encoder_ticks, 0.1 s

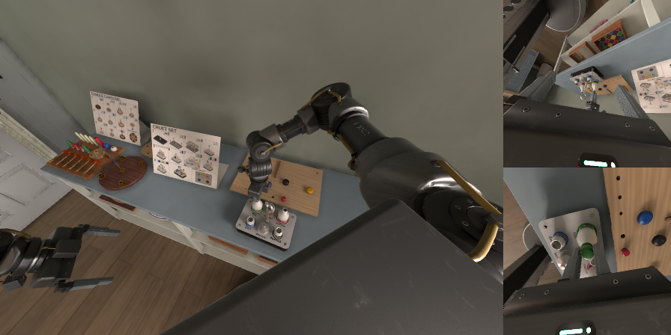R joints 85 31 -118 107 -62 -13 -57, 451 -231 162, 0 0 -100, 66 -76 0, 23. L joints 102 63 -119 126 -44 15 55, 389 249 320, -7 -57 -82, 99 -13 0, 110. Torso joints 891. Base. Camera 120 -35 813, 58 -29 -76, -45 -89 0
3012,2399,707,3269,1347,1895,1403,23,3208,2767,696,3485,1553,2213,2679,110,891,0,0,2048

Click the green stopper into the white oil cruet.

3008,2398,706,3265,1349,1893,1400,0,3208,2767,696,3485,1553,2213,2678,110,891,0,0,2048
